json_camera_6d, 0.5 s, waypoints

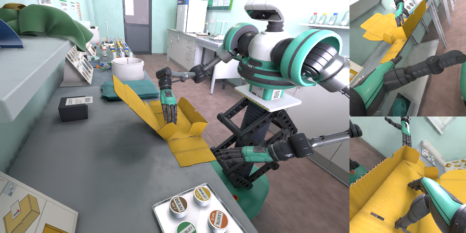R -22 1 894, -8 88 47, 33 46 -82, 96, tips 16 -13 122, 21 104 125, 4 106 125, -12 107 122, -28 103 103. L 263 201 686, -22 81 54, 89 39 -23, 96, tips 122 -1 32, 27 -144 97, 4 -153 102, -17 -145 98, -39 -121 87. Base. Camera 1244, 7 -86 -50
{"right": {"position": [-0.022, 0.001, 0.894], "rotation": [0.939, -0.093, 0.330, 0.335, 0.464, -0.820], "gripper": 0.096, "thumb": [0.016, -0.013, 0.122], "index": [0.021, 0.104, 0.125], "middle": [0.004, 0.106, 0.125], "ring": [-0.012, 0.107, 0.122], "little": [-0.028, 0.103, 0.103]}, "left": {"position": [0.263, 0.201, 0.686], "rotation": [0.401, -0.431, 0.809, 0.890, 0.393, -0.231], "gripper": 0.096, "thumb": [0.122, -0.001, 0.032], "index": [0.027, -0.144, 0.097], "middle": [0.004, -0.153, 0.102], "ring": [-0.017, -0.145, 0.098], "little": [-0.039, -0.121, 0.087]}, "base": [0.000, 0.000, 0.000]}

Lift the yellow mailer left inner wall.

{"right": {"position": [-0.021, 0.016, 0.906], "rotation": [0.935, -0.119, 0.333, 0.349, 0.469, -0.811], "gripper": 0.088, "thumb": [0.013, -0.007, 0.123], "index": [0.021, 0.106, 0.124], "middle": [0.007, 0.101, 0.127], "ring": [-0.012, 0.107, 0.122], "little": [-0.029, 0.105, 0.102]}, "left": {"position": [0.236, 0.215, 0.687], "rotation": [0.385, -0.433, 0.815, 0.897, 0.384, -0.219], "gripper": 0.095, "thumb": [0.122, -0.001, 0.032], "index": [0.027, -0.144, 0.097], "middle": [0.004, -0.153, 0.102], "ring": [-0.017, -0.145, 0.097], "little": [-0.039, -0.121, 0.088]}, "base": [0.000, 0.000, 0.000]}
